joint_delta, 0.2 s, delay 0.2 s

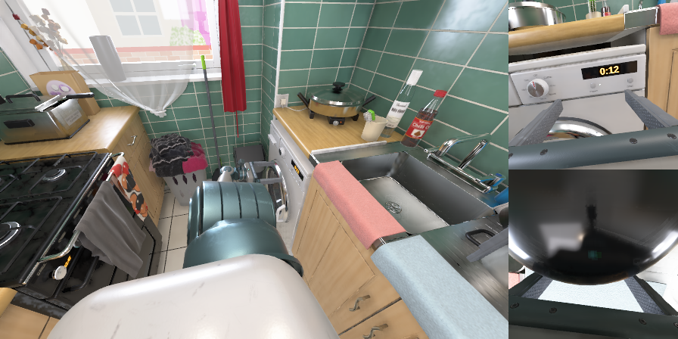R joints 93 4 -83 82 92 -97 78, 601 87 978, 0 0 -100, 0 -100 0, 128. L joints -15 26 71 72 105 -71 -85, 347 781 761, 99 0 -11, 0 -100 0, 128. Torso joints 654. Camera 72 86 1390, 17 75 -64, 98 -22 0

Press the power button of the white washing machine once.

L490498511500507490496500
